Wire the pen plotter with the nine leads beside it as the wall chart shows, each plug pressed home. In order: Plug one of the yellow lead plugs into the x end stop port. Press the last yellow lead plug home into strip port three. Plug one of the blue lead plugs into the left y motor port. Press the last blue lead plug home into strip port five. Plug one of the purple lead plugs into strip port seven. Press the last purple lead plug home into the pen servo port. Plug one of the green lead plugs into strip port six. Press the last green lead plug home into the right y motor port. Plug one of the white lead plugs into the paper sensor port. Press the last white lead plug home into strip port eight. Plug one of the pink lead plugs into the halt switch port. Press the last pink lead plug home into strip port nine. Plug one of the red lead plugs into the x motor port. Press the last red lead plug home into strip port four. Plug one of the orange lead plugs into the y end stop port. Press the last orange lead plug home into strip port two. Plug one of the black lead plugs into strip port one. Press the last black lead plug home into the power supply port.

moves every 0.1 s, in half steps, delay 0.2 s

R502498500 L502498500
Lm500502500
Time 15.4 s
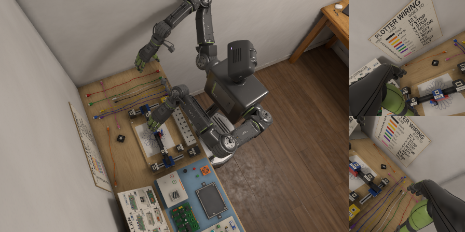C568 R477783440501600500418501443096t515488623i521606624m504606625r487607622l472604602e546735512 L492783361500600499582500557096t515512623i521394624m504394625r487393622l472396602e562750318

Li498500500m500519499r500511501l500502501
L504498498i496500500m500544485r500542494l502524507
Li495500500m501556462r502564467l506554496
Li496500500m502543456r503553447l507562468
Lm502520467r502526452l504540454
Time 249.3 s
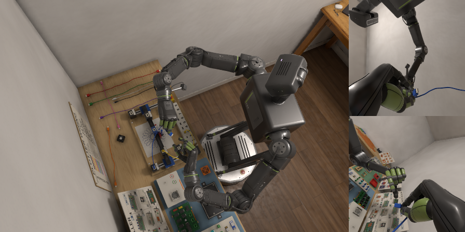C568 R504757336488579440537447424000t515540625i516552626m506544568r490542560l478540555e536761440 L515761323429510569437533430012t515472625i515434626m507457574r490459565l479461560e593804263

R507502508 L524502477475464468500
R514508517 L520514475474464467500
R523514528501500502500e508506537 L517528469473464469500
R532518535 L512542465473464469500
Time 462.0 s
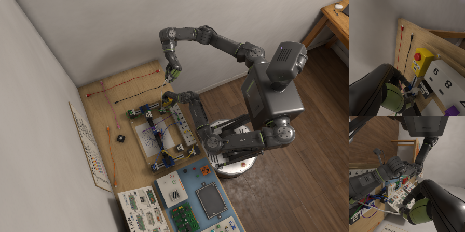C568 R503776413457565437582500443000t519536624i518557625m507545563r490543556l478542551e556778490 L498836406439571465541490409013t515473624i516433626m506456575r490460566l479461560e560789329

L489500497480500491500
L487498498477500488500
L490498499480500491500
L492500495487500494500
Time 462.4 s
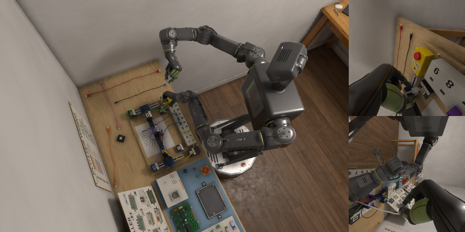C568 R503776413457565437582500443000t519536624i518557625m507545563r490543556l478542551e556778490 L496837406440570461541484410013t515473624i516433626m506456575r490460566l479461560e560789331

L494500494
L499500494499500498500
L502498496
hold
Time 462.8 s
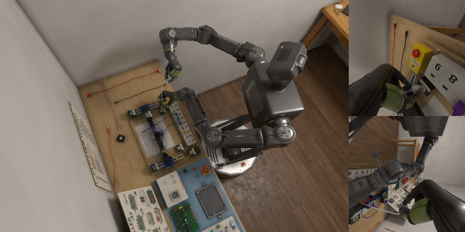C568 R503776413457565437582500443000t519536624i518557625m507545563r490543556l478542551e556778490 L494837405443569456540476411013t515473624i516433626m506456575r490460566l479461560e559786336

hold
L501498502503498501500t500496500i500504500
L502500503504494500500t500497499i500504499m500500499l500500499
Lt500497500i500504500l500501500
Lt500497500i500505500l500500501
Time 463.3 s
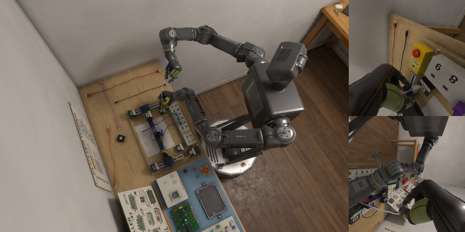C568 R503776413457565437582500443000t519536624i518557625m507545563r490543556l478542551e556778490 L494837405444570456541477412011t515471624i516434626m506456575r490460566l479461560e560786336

Li500503501l500500501
Lt500497500i500505500m500500501
Lt500497500i501505500
Lt500497501i501506500
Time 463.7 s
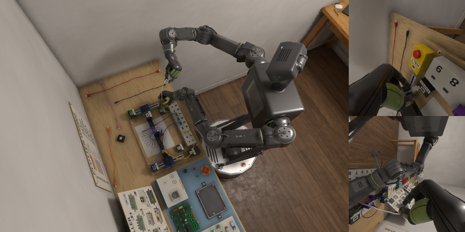C568 R503776413457565437582500443000t519536624i518557625m507545563r490543556l478542551e556778490 L494838406445570455542477412005t515468624i516439626m506456574r490460566l479461560e560786337

Lt500497501i501506500
Lt500496500i501506499
Lt500494500i501507499
Lt500494499i501506498
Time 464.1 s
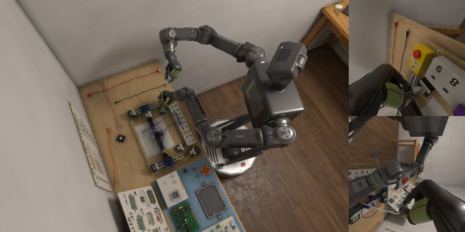C568 R503776413457565437582500443000t519536624i518557625m507545563r490543556l478542551e556778490 L494838406445570455542477412000t515465625i517445626m506456575r490460566l479461560e560786337

Lt499494500
Lt500493499
Lt500494498m500500499l500500499
Lt501491497i501511497m500500497r500500498l501500497
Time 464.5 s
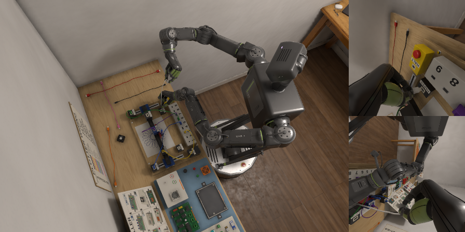C568 R503776413457565437582500443000t519536624i518557625m507545563r490543556l478542551e556778490 L494838406445570455542477412000t515461625i517446626m506456575r490460566l479461560e560786337

Lr500500497
Lm500500497
Lt501490497m500500497r500500497l501500497
Lm500500497r500500497
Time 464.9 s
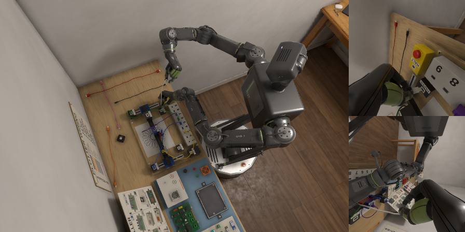C568 R503776413457565437582500443000t519536624i518557625m507545563r490543556l478542551e556778490 L494838406445570455542477412000t515461625i516447626m506456572r491460564l479461558e560786337

Lt501489497m500500497
Lm500500497r500500497l500500498
L501498497501500502500m500500497l500499498
R504498495 L501500495506500506500i502510497m500500497r499499498
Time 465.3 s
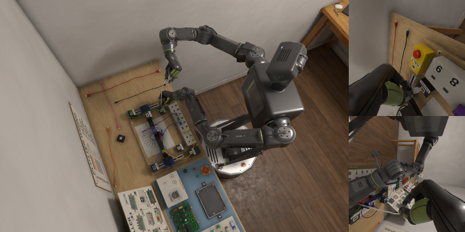C568 R503776413457565437582500443000t519536624i518557625m507545563r490543556l478542551e556778490 L494838406445570455542477412000t515461625i516447626m506456568r491460561l480461555e560786337

R503500493 L504500491510500508500m500499498l500499499
R502500492 L503500489511500510500l500499499
R501500490 L504500491512500512500r500499499
R502502492 L504502491513500511500l500499499e510532478
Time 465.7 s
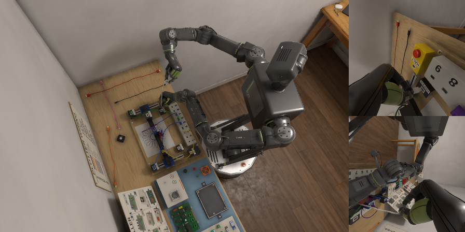C568 R503776412457565437582500443000t519536624i518557625m507545563r490543556l478542551e556778490 L494838405442570459543483411000t515461625i517448626m507456565r490460559l479460553e560788334

R502502492 L504502491513500511500r500498499e513536478
R502500492 L501502490512500512500e512530481
R502500492 L502500492511500510500
L503498493506500506500
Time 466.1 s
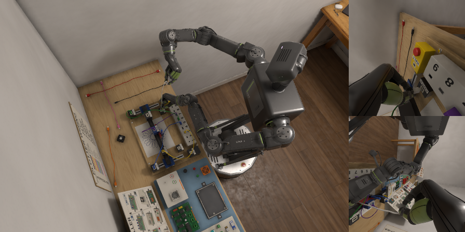C568 R503777411457565437582500443000t519536624i518557625m507545563r490543556l478542551e556779489 L494839403436568465544495410000t515461626i517448626m506455565r490458558l478459552e562793329

L502498496
hold
hold
hold
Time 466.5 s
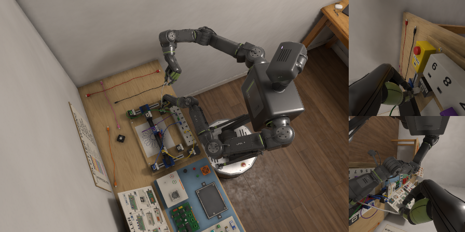C568 R503777410457565437582500443000t519536624i518557625m507545563r490543556l478542551e555779488 L493839403434567467544500410000t515461626i517448626m506455565r490458557l478459552e563796326

L503498498500510500500
L503498498500518500500
L502500496
L503504498503502501500
L503506498505498501500
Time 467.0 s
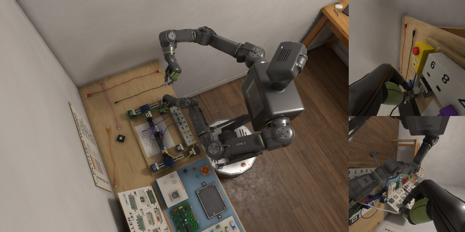C568 R503777410457565437582500443000t519536624i518557625m507545563r490543556l478542551e555779489 L494839403432567472538499407000t515461626i517448626m506455565r490458557l478459552e563796324

L502502496505496501500
L502502496503496501500
hold
hold
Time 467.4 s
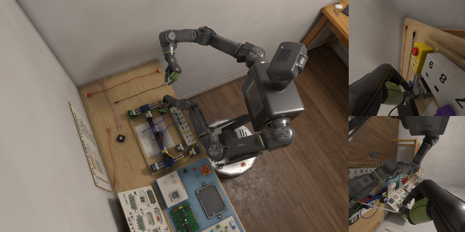C568 R503777410457565437582500443000t519536624i518557625m507545563r490543556l478542551e555779489 L494840403431568474538502407000t515461625i517448626m506455565r490458557l478459552e564797323

hold
Rt503522491 L502502496506500494500
L500504493511502487500
L498504492513502483500
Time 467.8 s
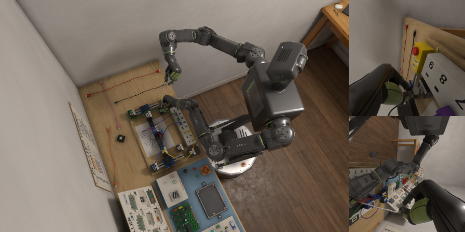C568 R503777410457565437582500443000t519536624i518557625m507545563r490543556l478542551e555779488 L494840403431567473538503408000t515461625i517448626m506455565r490458557l478459552e564797323

L498506492513500483500
L500508493509500488500
L503510493504500495500
L504510495502500499500
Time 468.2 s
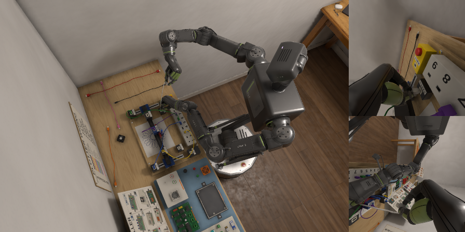C568 R503777410457565437582500443000t520536624i518557625m507545563r490543556l478542551e555779488 L493840402438576480538507408000t515461625i517448626m506455565r490458557l478459552e564796321

hold
L502510496
hold
hold
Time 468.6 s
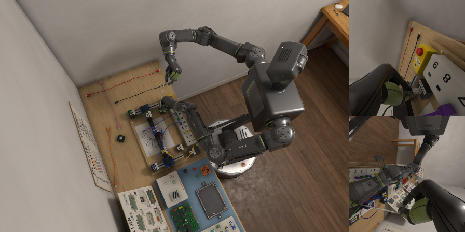C568 R503777410457565437582500443000t521537624i518557625m507545563r490543556l478542551e555779488 L493840402439577482538509408000t515461625i517448626m506455565r490458557l478459552e564796320

L503510498
Rt500522491
L502510496
hold
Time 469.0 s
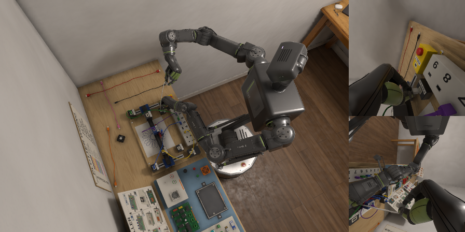C568 R503777410457565437582500443000t521537624i518557625m507545563r490543556l478542551e555779488 L493840402439577482538509408000t515461625i517448626m506455565r490458557l478459552e564796320

hold
hold
L504514495503500498500t501487496i501511496m500500499r500499499
L504516495507500500500i501512496l500500499
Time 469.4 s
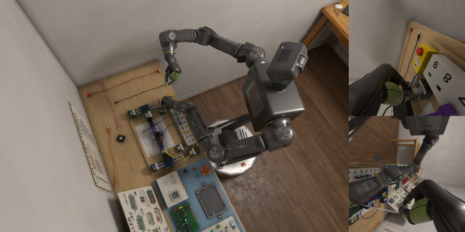C568 R503777410457565437582500443000t520537624i518557625m507545563r490543556l478542551e555779488 L493840402439577482538509408000t515461625i517448626m506455565r490458557l478459552e564796320

L506516494504504500500i502512496m500500498
Rt499521492i502477489 L506516494502508499500t501486496
L501516495501510497500
L500516493501510497500r500500499
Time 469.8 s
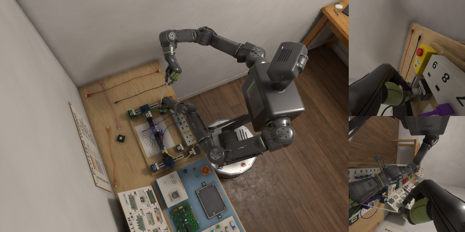C568 R503777410457565437582500443000t520537624i518557625m507545563r490543556l478542551e555779488 L493841402438577486535512407000t514461625i516448626m507455563r490457557l478459551e565798319

L501516495498506497500
L505516497
L504516495
L501516495
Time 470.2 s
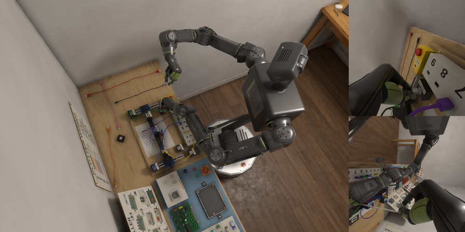C568 R503777410457565437582500443000t520536625i518557625m507545563r490543556l478542551e555779488 L493841402437577490530512405000t514461626i516448626m507455563r490457556l478459551e565796317

hold
L504514495
hold
hold
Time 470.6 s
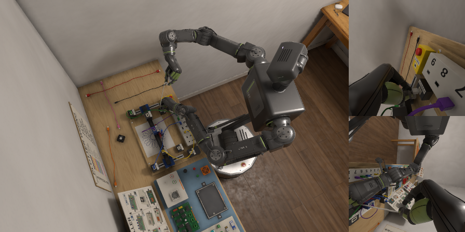C568 R503777410457565437582500443000t520536625i518557625m507545563r490543556l478542551e555779488 L493841402437577490530512405000t514461626i516448626m507455563r490457556l478459551e565796317

hold
L504518495504496500500t502484494i503515494
L504520495507494500500
L505520497i503516494
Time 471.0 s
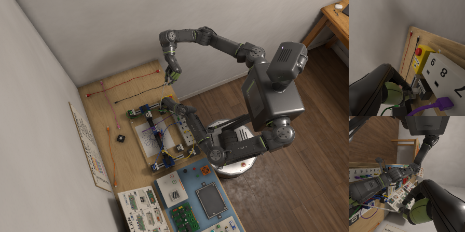C568 R503777410457565437582500443000t520536625i518557625m507545563r490543556l478542551e555779488 L493841402437577490530512405000t514461626i516448626m507455563r490457556l478459551e565796317

L505518497501500497500i501515494
L500518493501502497500
L498516489
hold
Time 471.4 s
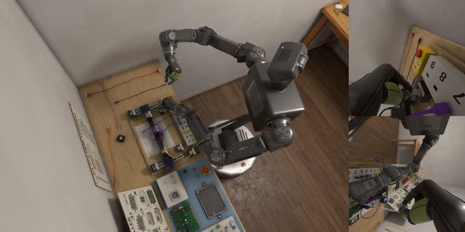C568 R503777410457565437582500443000t520536625i518557625m507545563r490543556l478542551e555779488 L494842403437577492531516406000t510456624i518449626m507455563r490457556l478459551e566798317

L501512490
L501512490
L498512489
hold
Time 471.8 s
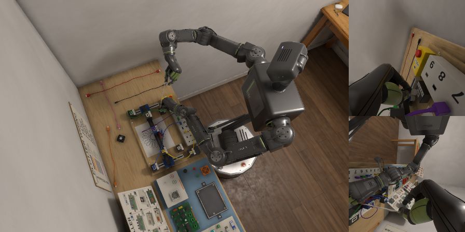C568 R503777410457565437582500443000t520536625i518557625m507545563r490543556l478542551e555779488 L494842403437577493530517406000t509456623i516448626m507455563r490457556l478459551e566799316

L501512490
hold
hold
L499506491491508496500i503514495
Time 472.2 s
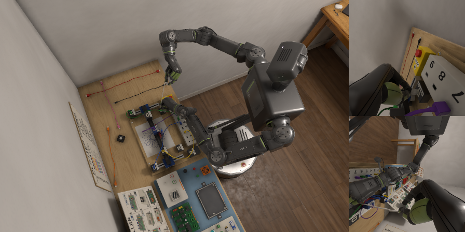C568 R503777410457565437582500443000t520536625i518557625m507545563r490543556l478542551e555779488 L494842403437577493530517406000t509456623i516448626m507455563r490457556l478459551e566798316

L499500491484516496500t507490497i502513495
L498500489487512498500t506491498i501512496
L501502490t505493498i500509497
Lt505492498i502509497m500500501r499500501
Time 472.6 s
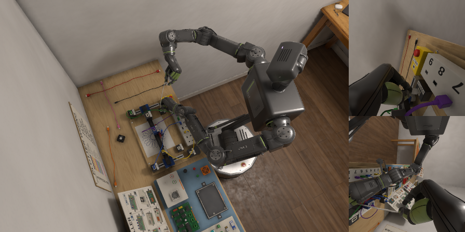C568 R503777410457565437582500443000t519536625i518557625m507545563r490543556l478542551e555779488 L493841402437578493523510403000t512457624i517450625m507455563r490457556l478459551e564794316

Ll500500501
hold
hold
hold
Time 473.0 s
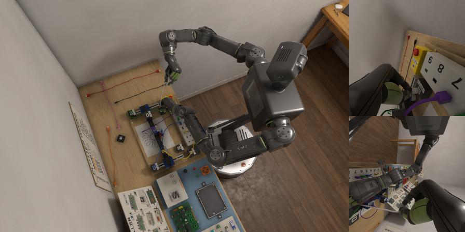C568 R503777410457565437582500443000t519536625i518557625m507545563r490543556l478542551e555779488 L493841402437577493523509403000t511457624i518449626m506455564r490457557l478459551e564793316

R501502497 L501502495l501500500
R501508497 Lm500500501
R500510496 L501500495t504495499i500505498m500501503r500500502l501500501
R500508496 L501498495497498499500t504503500i499497500m500501507r501502506l501502503
R501504497 L502496499494492501500t504508500i498490500m500501508r501504506l501502506
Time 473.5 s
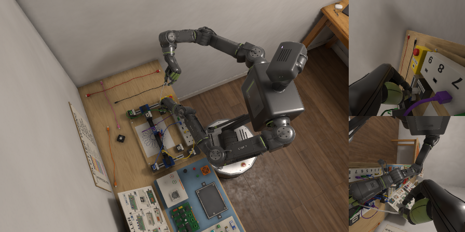C568 R503779410457565437582500443000t519536625i518557625m507545563r490543556l478542551e555780488 L493841402437578493523509403000t511457624i518449626m506455564r489457557l478459552e564792316

L502496503490486503500t504509500m500500507r500502506l500501504
L502496508489482504500i498490499r500501504l500500502
L503492510489480504500t500503500i499492498r500500502l500500502e493500535
Re501496502 L504492507491484505500i499496499r500500502
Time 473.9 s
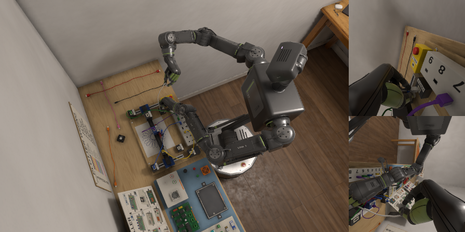C568 R502780410457565437582500443000t519536625i518557625m507545563r490543556l478542551e555780488 L493841402437576484529505405001t515465624i516442625m506456573r490460564l479460557e563793318

L502494503493490504500i500500501
L503496501497494502500i500502501l500500501
Li500503501
hold
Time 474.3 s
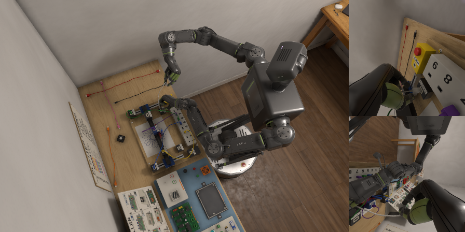C568 R502779410457564437582500443000t519536625i518557625m507545563r490543556l478542551e556780489 L493840403437573473539500408005t515467624i515437625m507456574r490460566l479461559e562793324

hold
L499500498499500503500
L495500499497500507500
L495500499497500507500
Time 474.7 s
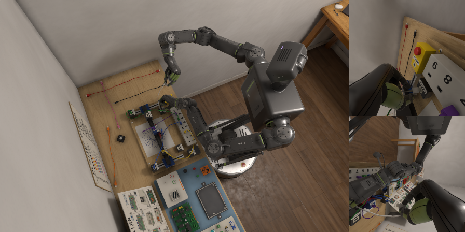C568 R502780410457565437582500443000t519536625i518557625m507545563r490543556l478542551e556780489 L493840403437573473540500408004t515467624i515440626m507456574r490460566l478461559e562793324

L497500499499500505500
hold
L502498499
L502496499498500501500
